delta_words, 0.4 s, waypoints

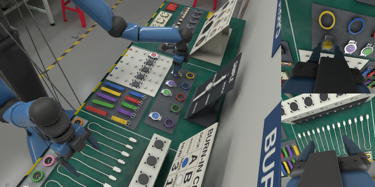R -160 667 267, 33 92 -19, -50 0 -87, 94. L 222 820 839, 0 100 0, -43 0 -90, 44. Camera 858, 2 78 63, 100 -2 0

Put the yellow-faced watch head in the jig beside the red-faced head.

R right 0 L right 2 down 17 away 1 cw 3
